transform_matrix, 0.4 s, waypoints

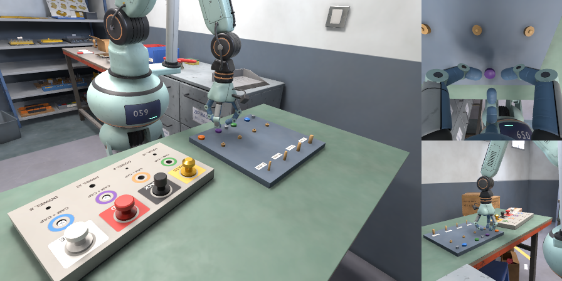R 355 154 50, 0 -1 -100, -36 -93 1, 36, tips 0 -26 132, 22 13 133, -22 13 133. Base. Camera 922 -316 383, -70 53 -47, 59 81 4
matrix: 0.932 -0.362 -0.004 0.355 -0.362 -0.932 -0.009 0.154 0.000 0.010 -1.000 0.050; gripper: 0.036; thumb: 0.000 -0.026 0.132; index: 0.022 0.013 0.133; middle: -0.022 0.013 0.133
base: 0.000 0.000 0.000

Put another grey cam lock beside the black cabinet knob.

matrix: 0.932 -0.362 0.002 0.341 -0.362 -0.932 -0.002 0.196 0.003 0.002 -1.000 0.037; thumb: 0.000 -0.027 0.133; middle: -0.023 0.013 0.133
